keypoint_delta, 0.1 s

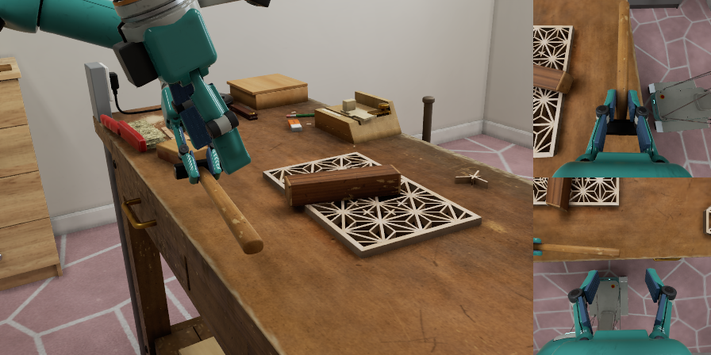R -57 167 500, 28 95 14, 44 0 -90, 74. L -107 279 736, 23 71 -67, -94 -1 -34, 19. Camera 1209, -2 37 93, 100 6 0

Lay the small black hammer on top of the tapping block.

R500500500 L503496500521499508485499496
